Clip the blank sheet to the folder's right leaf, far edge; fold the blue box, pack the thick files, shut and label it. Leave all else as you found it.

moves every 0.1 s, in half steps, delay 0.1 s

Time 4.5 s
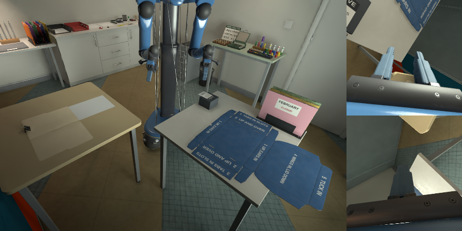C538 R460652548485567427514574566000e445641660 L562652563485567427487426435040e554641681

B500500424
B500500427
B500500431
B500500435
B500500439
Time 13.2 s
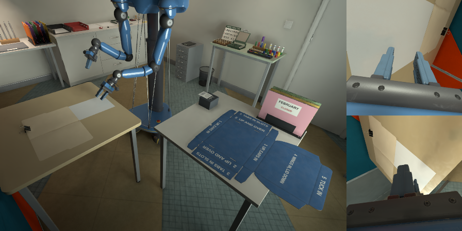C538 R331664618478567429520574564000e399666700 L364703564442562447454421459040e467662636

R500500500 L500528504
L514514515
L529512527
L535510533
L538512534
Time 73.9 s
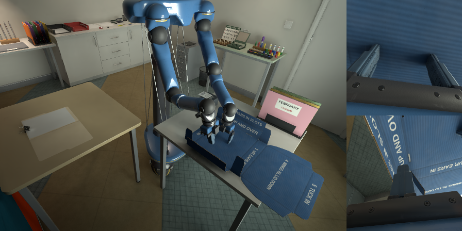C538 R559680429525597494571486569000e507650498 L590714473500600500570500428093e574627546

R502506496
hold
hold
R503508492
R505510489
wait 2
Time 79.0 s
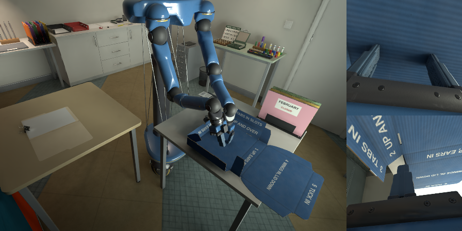C538 R576683425533588465572500570000e509654507 L590714473500600500570500428092e574628546

R574488420487500487500
R574492422487500487500
R572498422489500489500
R569508427493500491500
R558522442495500492500
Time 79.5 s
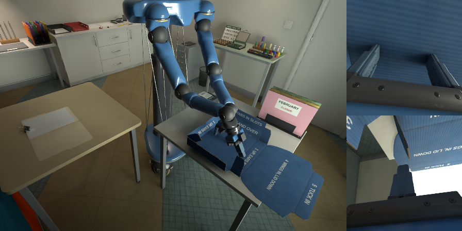C538 R596680405543579456572500570000e520641494 L590714473500600500570500428092e574628546

R546536459496500496500
R528554481
R510560501
R484540522507500505500
R464512538513500513500
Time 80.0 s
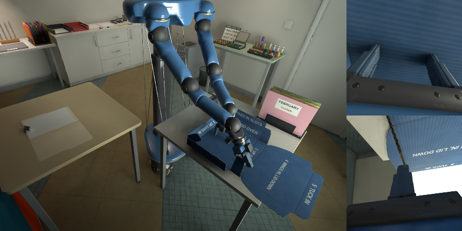C538 R604690400544578455572500570000e529626485 L590714473500600500570500428092e574628546

R454498545520500520500
R451500547527500525500
R451506547527500525500
R449518547527500527500
R447532550529500527500
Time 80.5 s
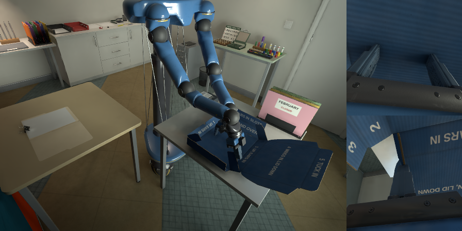C538 R592689412528592471572500570000e525635490 L590714473500600500570500428092e574627546

R449542549527500523500
R451556547520500518500
R456562543513500513500
R472548525
hold
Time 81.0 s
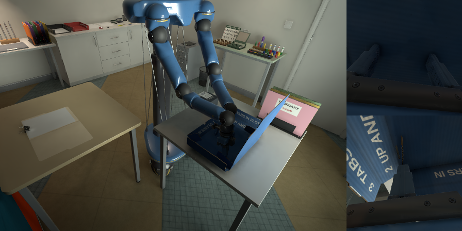C538 R579699425513598487572500570000e522640494 L590714473500600500570500428092e574627546

hold
R500508498
hold
L498524504
L503510508498500498500
L507494513496500496500
L514478515493500495500
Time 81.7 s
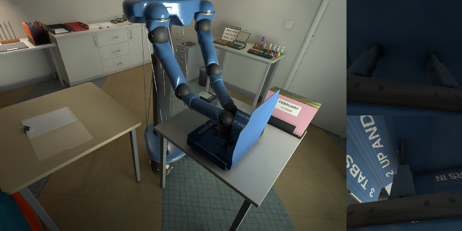C538 R578700426512598488572500570000e521641495 L590714473500600499569499428092e574630548

L513464513491500493500
L514458515493500493500
L520438518491500489500
L527420523487500487500
L528420535487498487500
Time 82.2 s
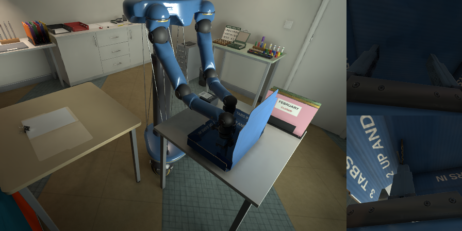C538 R578700425512598488572500570000e521641494 L594702477507599492569489428092e572644560

L529430543489496489500
L530444553493496491500
L529456563495494492500
L526472576498492496500
L527486586500490498500
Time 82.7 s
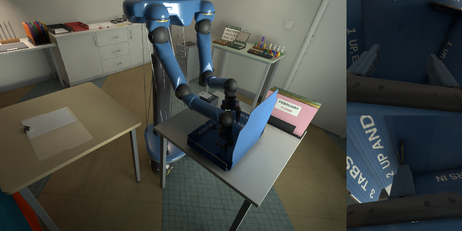C538 R578700425512598488572500570000e521641494 L601685489517597483569476432092e571654574

L527494590500490500500
L526500582500490500500
L531512549502492500500
L535522510504496502500
L536526480507498507500
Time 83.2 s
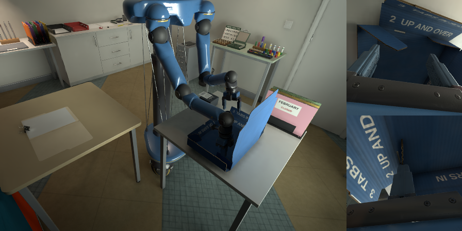C538 R579700425512598487572500570000e521641494 L608682511520597483574474439092e571660588

L537528466509498511500
L537530464511500513500
L535534466511500513500
L533540468511500513500
L529542471511500513500
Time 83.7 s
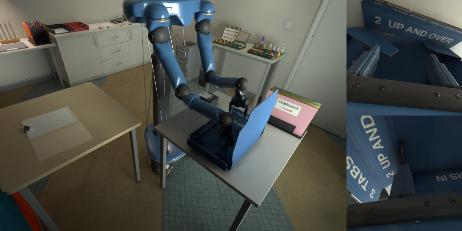C538 R578700425512598488572500570000e521641494 L619690504510599492577488438092e579653577

L526544475509500511500
L520544480507500509500
L511540489
L504534496
L500524500
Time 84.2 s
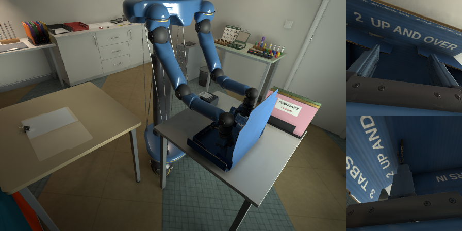C538 R578700425512599488572500570000e521641495 L626700497499600501578501437092e587644567

L498520502500500500504
hold
L498520502
hold
hold
hold
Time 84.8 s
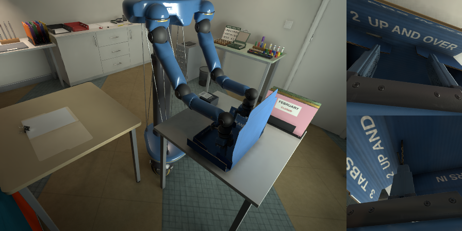C538 R578700426512598488572500570000e521641495 L626701497500600500578500438091e587644567

R504496498500500500510
R500462500500500500507
R490428501504498498523
R461430492507498493500
R432450481511500489527
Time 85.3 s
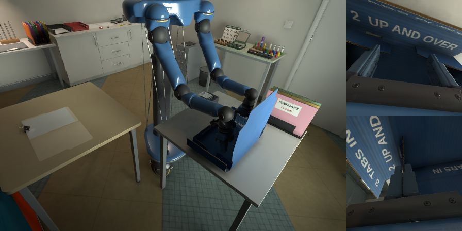C538 R576689426514598489571498570004e520642495 L625701497500600500578500438091e587644567

R413468477513500489500
R405480480513500489519
R402490484511500491500
R402496488511500491503
R410506489513500489500
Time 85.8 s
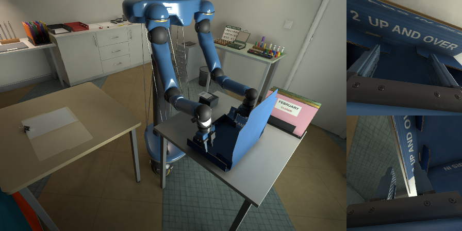C538 R550682421525597499570482569040e506646492 L625701497500600500578500438091e587644567

R420520488513500489500
R451550489517500486500
R483576494518500484500
R511582507515500486500
R529572523511500489500
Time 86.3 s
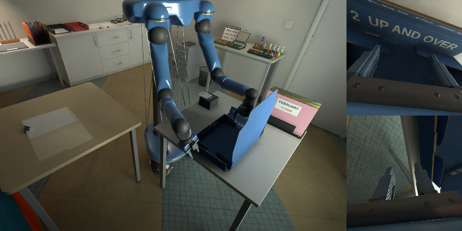C538 R535694420538591513566463565040e495647489 L625701497500600500578500438091e587644567

R540544536507500493500
R544516542505500493496
R549494543505500493500
R549488547508500495491
R551490549508500495500
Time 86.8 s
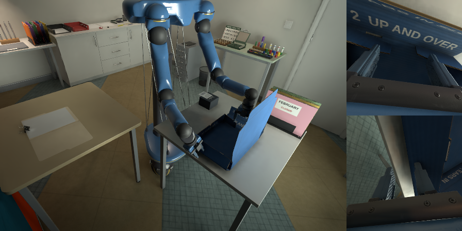C538 R545700429545587519563454563039e496650494 L625701497500600500578500438091e587644567

R553496549508500495484
R549508545504500498500
R542520538
R527520523498500502500
R511516507
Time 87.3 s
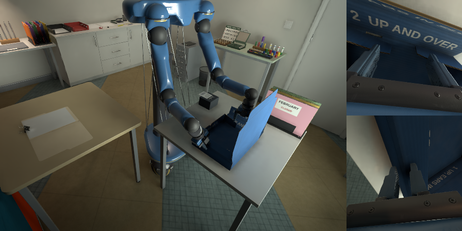C538 R558698442548585522561449560024e499654501 L625701497500600499578500438091e587644566

hold
hold
R506524501489500513500
R508534503476500523504
R508534503468502521500
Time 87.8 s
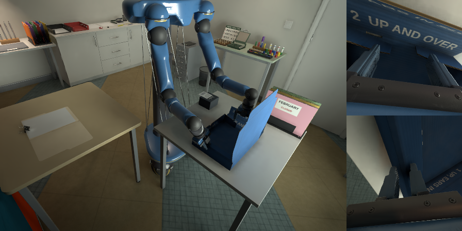C538 R558700442544588517564456563024e499655503 L625701497500600500578500438091e587644566

R504530504466506518508
R502528504463506512500
R503528506463504508512 L500520502502502500500
R500522504464504506500
R498518504462502504500
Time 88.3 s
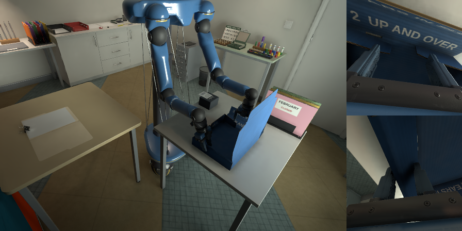C538 R559705444533593485570486570037e498661517 L625701497500600500578500438091e587644567

R496518502462502500500
R494518501464502498500
R494518499465500494500
R494516497467498489492
R491510493477498488500
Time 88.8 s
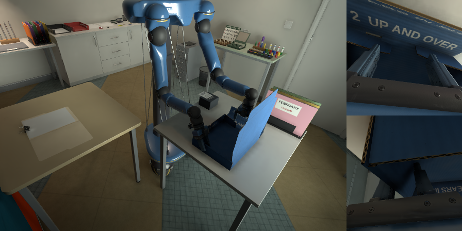C538 R558708444537581454571507570037e489665533 L625701497500600500578500438091e587644567

R491508491489500491500
R493514491
R495522492498500502492
R497530492498502502500
R497536492498502502500
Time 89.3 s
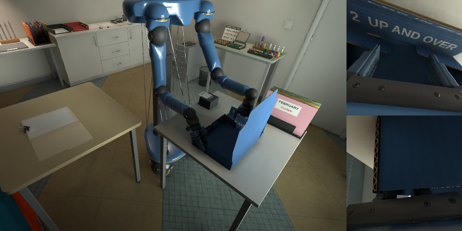C538 R557709444544575450570507571030e485666538 L626701497500600499578499438092e587644566

R497544494498502502500
R495546494
R495532494503504506510
R495516492505502508500
R493508491
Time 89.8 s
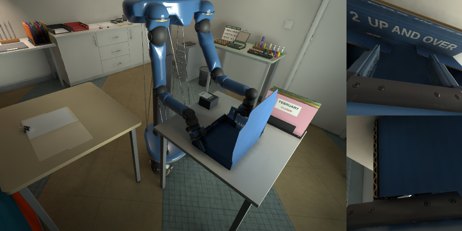C538 R557710444546574451571503571029e485666538 L626701497500600499578500438092e587644566

R493500489499502506492
R497498492498502504492
hold
R497498492496500502492
L500520504
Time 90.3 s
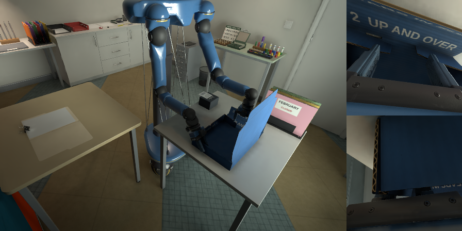C538 R556709443544575451571504570033e485666537 L625701497500600500578500438092e587644566

R497500492
R497500492
R493500489498500502492
R493502489
R493502489498502504492
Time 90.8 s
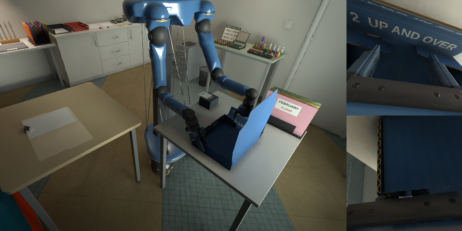C538 R556709443545575452570503571024e485666537 L625701497500600499578500437092e587644567

hold
R493502491496502504492
hold
R495502492
R495502490495502507492
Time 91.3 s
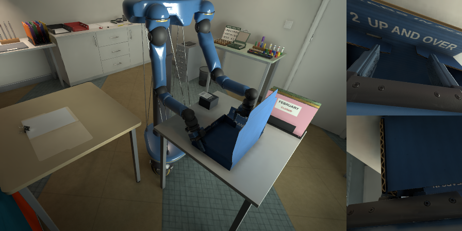C538 R556709443546575452571502571017e485666537 L625701497500600499578500437092e587644567

R493502491
R493502489
R491502489
R491502489496502504494
R493500491496500504492
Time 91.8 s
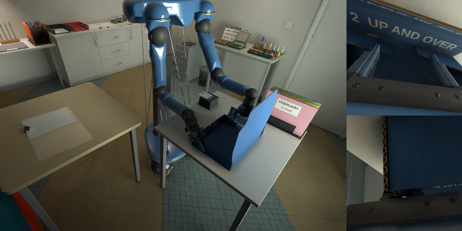C538 R555709442545575452571503571014e485666537 L625701497500600499578500437092e587644567

hold
R493502491496502504495
hold
R495500490496502504495
R495500490496502504506
R497508492
R500516496494502503500
R502526500
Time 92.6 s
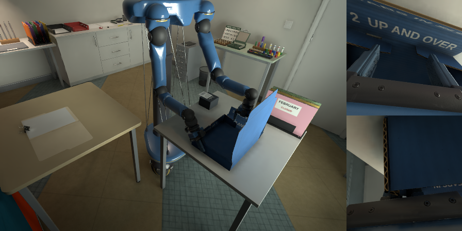C538 R555709442545575452571503571013e485666537 L625701496500600499578500437092e587644567

R504534502496500500506
R504542502
R504548504
R504550504498500502506
hold
